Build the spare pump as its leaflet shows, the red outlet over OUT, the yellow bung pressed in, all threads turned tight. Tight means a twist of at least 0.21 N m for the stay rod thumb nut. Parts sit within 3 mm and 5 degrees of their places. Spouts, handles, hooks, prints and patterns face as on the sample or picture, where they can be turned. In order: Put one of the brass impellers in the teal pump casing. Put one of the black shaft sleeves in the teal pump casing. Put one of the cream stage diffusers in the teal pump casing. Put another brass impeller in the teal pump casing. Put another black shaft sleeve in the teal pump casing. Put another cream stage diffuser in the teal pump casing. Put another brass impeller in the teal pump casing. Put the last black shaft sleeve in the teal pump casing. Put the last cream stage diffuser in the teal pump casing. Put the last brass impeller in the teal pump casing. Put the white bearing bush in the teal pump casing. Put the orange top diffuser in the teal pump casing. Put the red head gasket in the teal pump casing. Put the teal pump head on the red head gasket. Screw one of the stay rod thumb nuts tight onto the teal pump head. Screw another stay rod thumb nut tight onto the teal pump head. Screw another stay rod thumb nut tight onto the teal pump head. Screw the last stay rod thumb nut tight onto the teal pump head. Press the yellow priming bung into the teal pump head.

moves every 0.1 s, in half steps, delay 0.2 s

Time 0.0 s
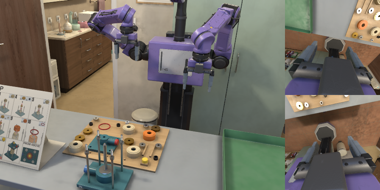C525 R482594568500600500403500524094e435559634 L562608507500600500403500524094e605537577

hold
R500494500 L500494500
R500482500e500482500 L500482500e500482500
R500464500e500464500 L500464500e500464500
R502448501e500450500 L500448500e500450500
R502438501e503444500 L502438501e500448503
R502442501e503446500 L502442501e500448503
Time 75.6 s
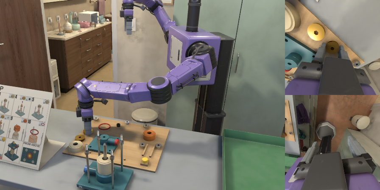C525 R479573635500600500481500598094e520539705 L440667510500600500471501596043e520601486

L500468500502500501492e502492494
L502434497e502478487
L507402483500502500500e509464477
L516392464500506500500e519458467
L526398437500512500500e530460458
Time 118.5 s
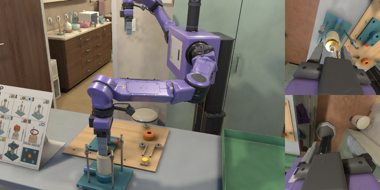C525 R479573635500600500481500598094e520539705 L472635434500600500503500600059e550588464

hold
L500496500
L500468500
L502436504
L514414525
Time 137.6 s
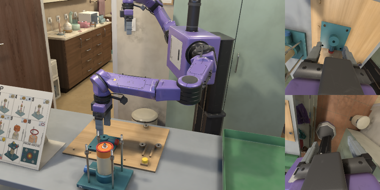C525 R479573635500600500481500598094e520539705 L463651485500600500525500597068e545594467

L500502500
hold
hold
L500512500500500500483
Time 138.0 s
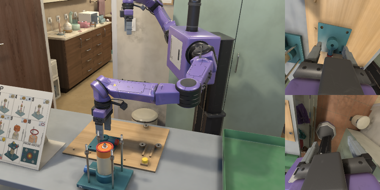C525 R479573635500600500481500598094e520539705 L463654485500600500526500597068e545594467

L501526498
L500538500
L500538500
L500536500
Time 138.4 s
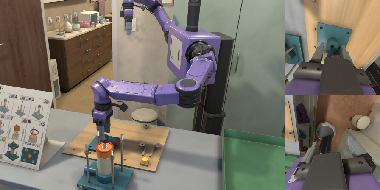C525 R479573635500600500481500598094e520539705 L463658485500600500526500597051e545595467

L500530500
L500518500
hold
hold
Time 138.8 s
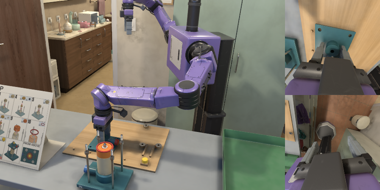C525 R479573635500600500481500598094e520539705 L463663485500600500526500597051e544597468

hold
L500500500500500500471
hold
hold
hold
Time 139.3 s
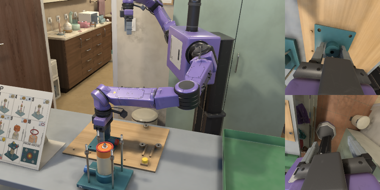C525 R479573635500600500481500598094e520539705 L463664485500600500526500597041e544597468

L500494500
L500468500e505496496
L500436500e505484494
L501400496e507470490
L503378490e504462491
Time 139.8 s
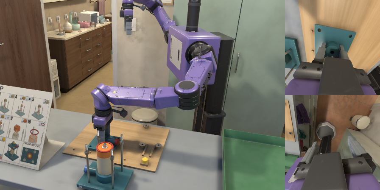C525 R479573634500600501481499598094e520539705 L463660485500600500526500597042e545596467

L504368481
L504368474
L506372465
L508376459500502500500e504462495
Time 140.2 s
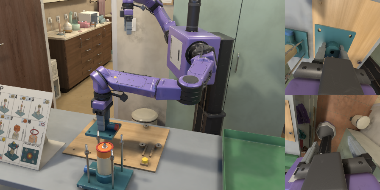C525 R479573635500600500481500598094e520539705 L464638483500600500526500597042e546589465

L510386445
L513400431
L515432407
L519464388
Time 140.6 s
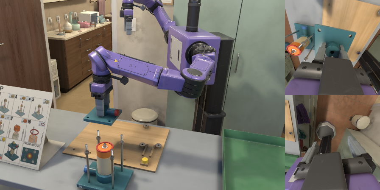C525 R479573635500600500481500598094e520539705 L465619473500600500527500596042e547583465

Re500498500 L520488376e516500494
L521498375e510504497
L520500379e502506501
L520502386
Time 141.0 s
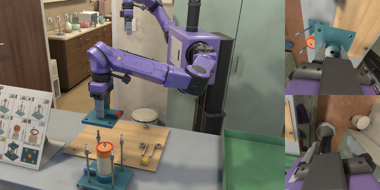C525 R479573634500600501481499598094e520539705 L469615453500600501527499596042e549581464

L518512410
L513520433
L507516463
L503506485
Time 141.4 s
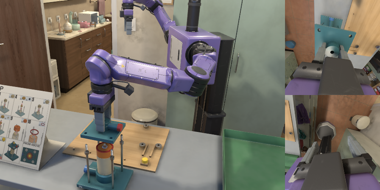C525 R479573634500600500481500598094e520539705 L472617435500600500527499596042e548582464

hold
hold
hold
hold
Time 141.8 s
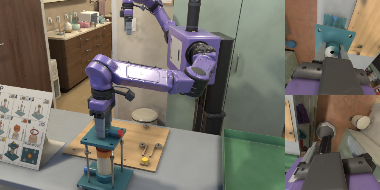C525 R479573634500600500481500598094e520539705 L472619433500600500527500596042e548582464

hold
L500502500
L499508502
L500512503
L502512501
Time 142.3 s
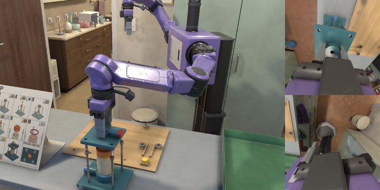C525 R479573634500600501481499598094e520539705 L472619433500600500527500596042e548582464

L502514501
L502514501
L502516501
L502518501
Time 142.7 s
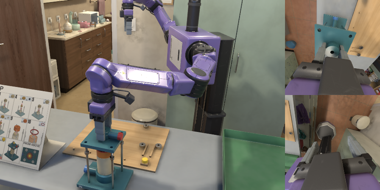C525 R479573634500600501481499598094e520539705 L472622433500600500527500596042e549583464

L502516501
L502512501
L502508501
L500506503
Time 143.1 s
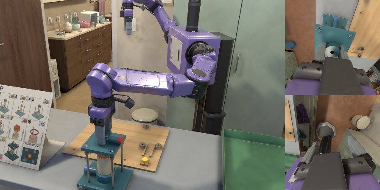C525 R479573634500600500481499598094e520539705 L472626433500600500527500596042e549584464

L500504503
L502502501
L502500501
hold
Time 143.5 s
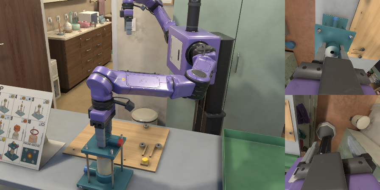C525 R479573634500600500481499598094e520539705 L472628433500600500527500596042e550585464

hold
L500502500500500500510
L500502500500500500509
hold
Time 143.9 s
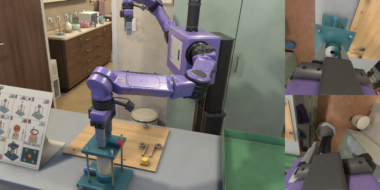C525 R479573635500600500481500598094e520539705 L472628433500600500527500596052e550585464

hold
L500496500
L502470501
L503440507e499488502
L512426531500494500500e514484495
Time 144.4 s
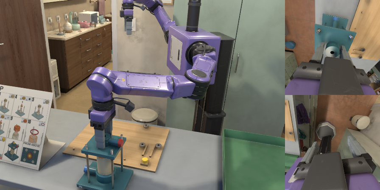C525 R479573635500600500481500598094e520539705 L472628433500600500527500596051e549584464

L526434560500486500500e535486488
L537460588500480500500
L547488605500476500500
L550508615501474498500
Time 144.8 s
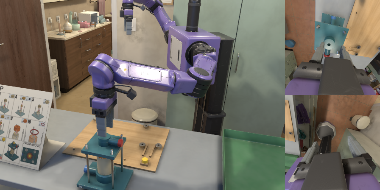C525 R479573635500600500481500598094e520539705 L474616440499600500522501598051e555582462

L549518617503472500500
L548528615503472500500
L547538613503472500500
L547548610504472498500
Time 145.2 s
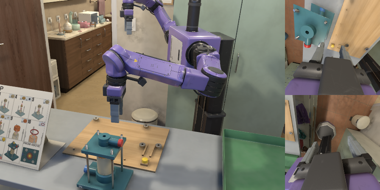C525 R479573635500600500481500598094e520539705 L483617460499600499506501600051e566580460

L545554609504472498500
L545556609503472500500
L546558607501472498500
L546558607501474498500
